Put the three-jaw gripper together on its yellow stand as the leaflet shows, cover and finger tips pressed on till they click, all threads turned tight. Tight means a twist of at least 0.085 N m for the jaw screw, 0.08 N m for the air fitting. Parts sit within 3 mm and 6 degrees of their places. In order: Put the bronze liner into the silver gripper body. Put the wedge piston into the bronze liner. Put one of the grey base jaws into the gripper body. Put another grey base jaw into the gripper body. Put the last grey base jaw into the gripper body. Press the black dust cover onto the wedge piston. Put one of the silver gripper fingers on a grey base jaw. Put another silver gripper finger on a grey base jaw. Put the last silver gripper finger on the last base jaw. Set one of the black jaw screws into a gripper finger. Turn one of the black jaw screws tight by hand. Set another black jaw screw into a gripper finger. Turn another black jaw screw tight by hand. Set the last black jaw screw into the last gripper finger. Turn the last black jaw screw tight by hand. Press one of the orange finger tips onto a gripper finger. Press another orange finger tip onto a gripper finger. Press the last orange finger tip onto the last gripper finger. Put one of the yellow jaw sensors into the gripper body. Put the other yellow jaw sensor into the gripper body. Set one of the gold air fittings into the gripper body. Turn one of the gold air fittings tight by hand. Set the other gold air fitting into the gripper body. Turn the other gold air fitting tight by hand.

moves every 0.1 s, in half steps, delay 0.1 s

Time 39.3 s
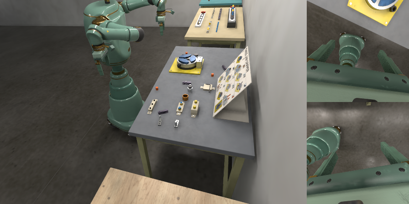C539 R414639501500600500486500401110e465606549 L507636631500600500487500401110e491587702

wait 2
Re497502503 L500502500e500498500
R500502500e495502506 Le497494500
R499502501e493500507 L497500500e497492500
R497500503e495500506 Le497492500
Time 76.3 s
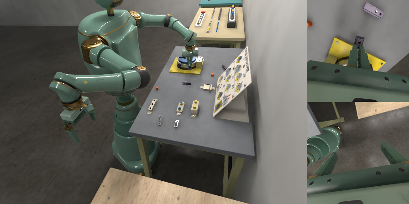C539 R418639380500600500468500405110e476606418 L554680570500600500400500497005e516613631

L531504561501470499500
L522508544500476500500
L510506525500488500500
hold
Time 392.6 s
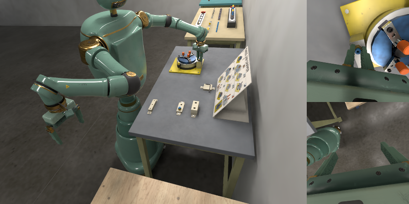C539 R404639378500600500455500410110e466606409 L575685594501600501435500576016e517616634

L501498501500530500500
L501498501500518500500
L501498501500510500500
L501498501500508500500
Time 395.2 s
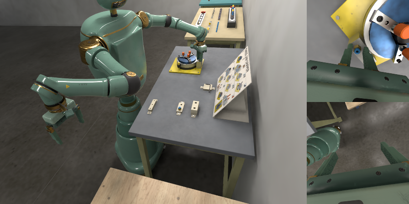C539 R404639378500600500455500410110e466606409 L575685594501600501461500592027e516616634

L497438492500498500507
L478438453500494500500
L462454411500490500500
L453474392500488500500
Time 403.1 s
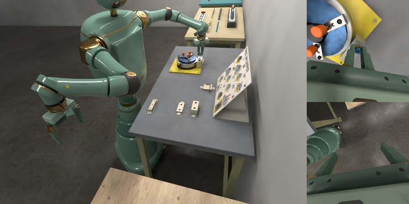C539 R404639378500600500455500410110e466606409 L579680608500600500599500510016e517604637

hold
hold
L500502497
L500504494
L498506493
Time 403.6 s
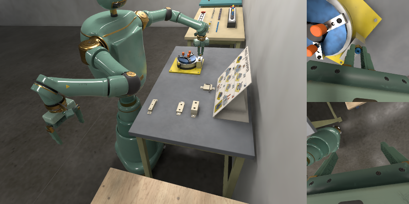C539 R404639378500600500455500410110e466606409 L579680607500600500599500510016e517604636

L498508493500500497500
L500506497
L500504500500500500500
hold
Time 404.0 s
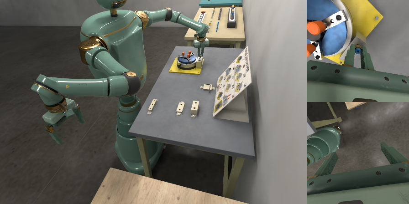C539 R404639378500600500455500410110e466606409 L579682606501600500599499510016e517605636

L500502500
L499502501
L499504501
hold
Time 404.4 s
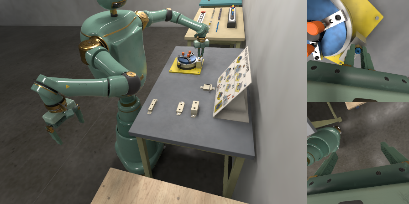C539 R404639378500600500455500410110e466606409 L579683606500600500599500510016e517605636

L500502500
hold
hold
L500502500500508500500
L499502499500550500500
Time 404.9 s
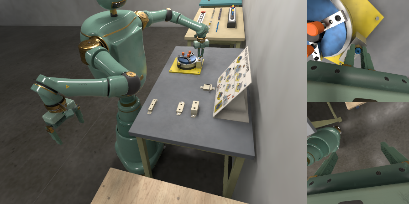C539 R404639378500600500455500410110e466606409 L580683606500600500600500509016e518605636

L499502499500594500500
L497502500500614500500
L497502500499618501500
L497502500499618501500
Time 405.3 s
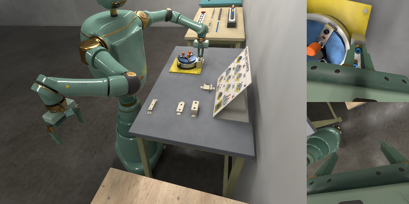C539 R404639378499600500455500410110e466606409 L579683606501600500582500443016e517605636

L497502500500618500500
L499502501500618500500
L499502501499620501500
L499502501500618503500
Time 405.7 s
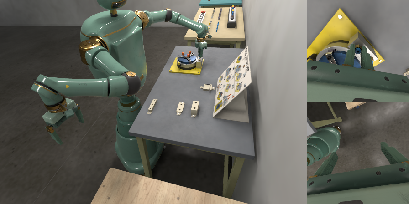C539 R404639378500600500455500410110e466606409 L579683606501600500507500400016e517606636

L499502501501618501500
L499502501500618500500
L499502501500618500500
L499502501500616500500e506498497
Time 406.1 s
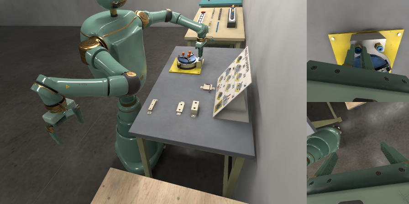C539 R404639378500600500455500410110e466606409 L579683606500600500426500433016e517607636

L499502501500616500500
L499502501500618500500
L499502501501618501500
L500502500501618501500
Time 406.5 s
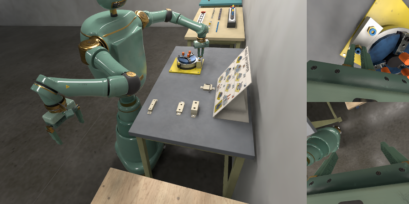C539 R404639378500600500455500410110e466606409 L580683606500600500400500505016e517606636

L500502500500618500500
L500502500499616501500
L500502500500616500500
L500502500500618500500
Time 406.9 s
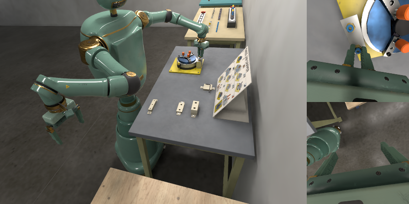C539 R404639378500600500455500410110e466606409 L580683606500600500451500587016e517607636

L500502500500618500500
L500502500500616500500
L500502500500600500510
L500502500500518500508
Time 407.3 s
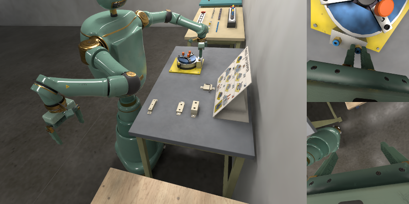C539 R404639378500600500455500410110e466606409 L580683606500600500536500593019e517608636

L500502500500430500500
L499500501500390500500
L499498501500382500500e503492500
L500498500500382500500
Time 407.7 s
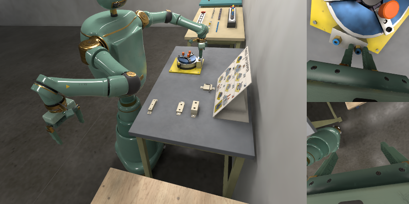C539 R404639378500600500455500410110e466606409 L579684606500600500487500599024e517607636

L499498499500382500500
L499500499500382500500
L500498500500384500500
L500498500500384500500
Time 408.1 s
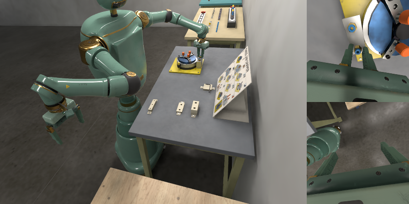C539 R404639378500600500455500410110e466606409 L579684606500600500414500551024e517607636

L500500500500382500500
L499500499501382501500
L497500500501384501500
L499500501500384500500
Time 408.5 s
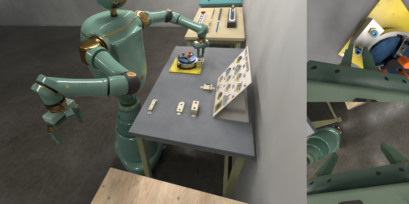C539 R404639378500600500455500410110e466606409 L580684606500600500403500476024e517607636

L500498500501382499500
L500498500500382500500
L499500499500384500500
L499500501500382500500
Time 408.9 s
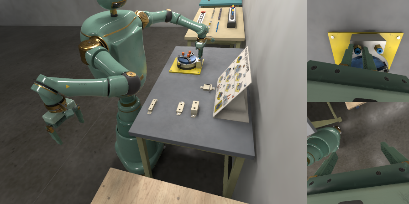C539 R404639378500600500455500410110e466606409 L579684606500600500469500405024e517607636

L500498500500382500500
L500498500500384500500
L500500500500384500500e504490498
L499500501501382499500
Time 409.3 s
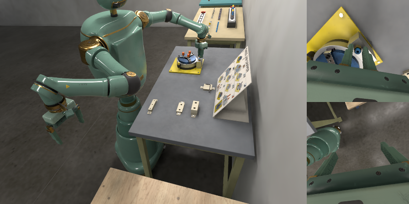C539 R404639378500600500455500410110e466606409 L579684606500600500555500417024e518606636

L499498501501382499500
L497498500500384500500
L500498500500392500500
L500500500500432500500
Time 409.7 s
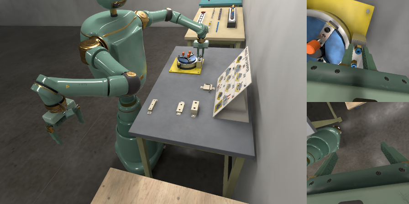C539 R404639378500600500455500410110e466606409 L579684606500600500600500490024e518605636

hold
hold
hold
hold
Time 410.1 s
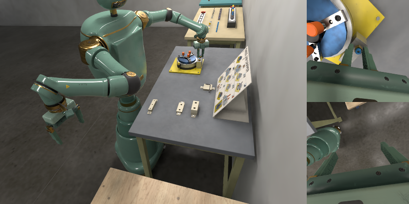C539 R404639378500600500455500410110e466606409 L579684606500600500599500510024e518605636

hold
L500498503
hold
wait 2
L499500499500548500476
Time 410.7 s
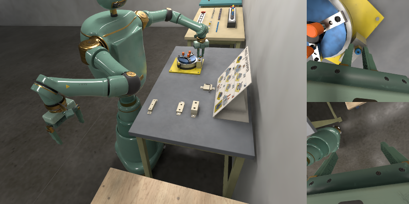C539 R404639378500600500455500410110e466606409 L579684606500600500600500510024e518605636

L499500499500598500500
L499500501500616500500
L497500500500618500500
L497500500500618500500
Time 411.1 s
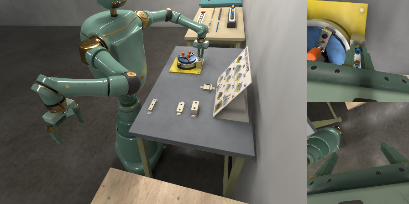C539 R404639378499600500455500411110e466606409 L580684606501600500575500434016e517605636

L497500500499618501500
L497500500499618501500
L497500500500618500500
L497500500501618501500
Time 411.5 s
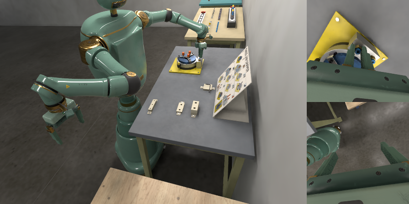C539 R404639378499600500455500410110e466606409 L580684606501600500495500400016e517606636

L497500500501616501500
L497500500499616501500
L497500500499618501500
L497500500500618500500
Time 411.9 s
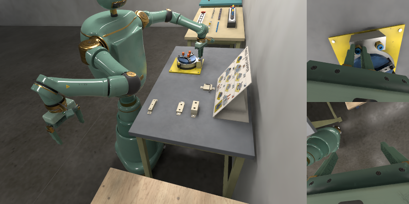C539 R404639378499600500455500410110e466606409 L580684606500600499426500433016e517607636

L497500500500618500500
L497500500501618501500
L499500501501618501500e501498499
L499500501500616500500
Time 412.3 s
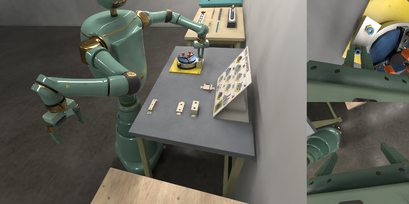C539 R404639378499600500455500410110e466606409 L579684606500600500404500528016e517607636

L499500501500616500500
L499500501500616500500
L499500501500616500500
L499500501501618501500
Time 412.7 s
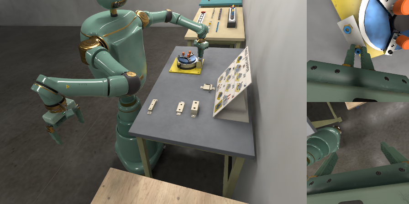C539 R404639378499600500455500410110e466606409 L579684606500600500461500592016e517607636

L499500501500618500500
L499500501499618501500
L499500501501602501510
L499500501500518500508
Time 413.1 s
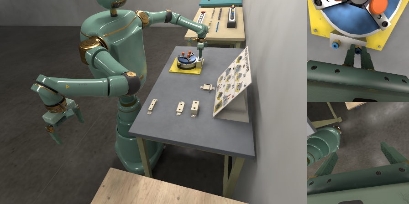C539 R404639378500600500455500410110e466606409 L580684606501600500544499590016e517608636

L499500501500428500500
L499498501500388500500
L499498499500382500500
L499500499500384500500e504492498
